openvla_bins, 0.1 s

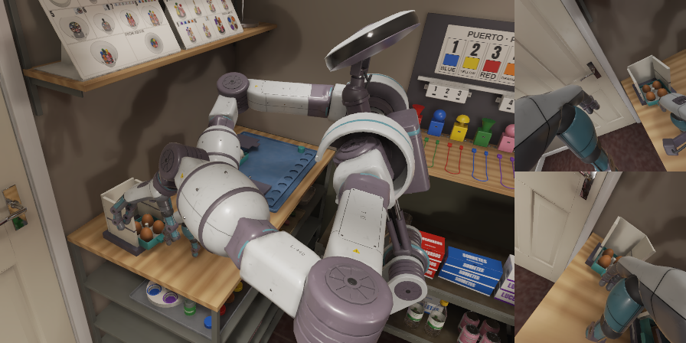R -249 246 1267, -5 86 51, -84 -31 44, 85, tips 22 5 153, 30 111 155, 6 111 155. L -273 141 966, -6 86 51, 96 20 -22, 119, tips 22 14 152, 30 -130 154, 6 -130 154. Base. Camera 931, 5 -86 -51

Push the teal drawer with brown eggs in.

125 128 129 129 130 129 183 128 128 128 128 128 128 128 128 128 128 128 128 128 128 128 255 128 128 128 128 128 128 128 128 128 128 128 128
